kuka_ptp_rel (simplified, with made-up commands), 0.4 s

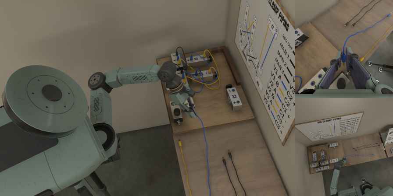R joints -77 87 68 120 70 80 19, 657 13 152, 21 -48 -85, -90 -43 2, 11. Torso joints 616. Base. Camera 244 -646 1326, 19 58 -80, 88 -45 -12

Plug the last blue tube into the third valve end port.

PTP_REL {A1 -13.41, A2 -11.57, A3 1.94, A4 7.02, A5 16.78, A6 -17.20, A7 -15.53}
GRIP(0.0)
